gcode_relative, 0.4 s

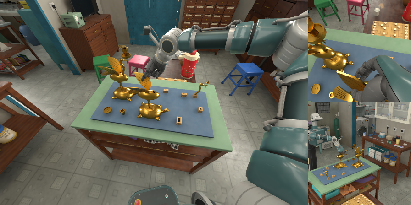R 595 -50 243, -15 65 -74, 82 -34 -46, 22, tips 15 28 125, 23 66 126, 6 66 126, -10 41 64, -22 40 58. Base. Camera 130 -17 585, 64 -11 -76, -18 -98 0

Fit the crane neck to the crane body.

G91 G1 X5.5 Y-26.3 Z29.9
M100 (ring) 0.0 -1.1 0.7
M100 (little) 0.2 -1.0 1.5
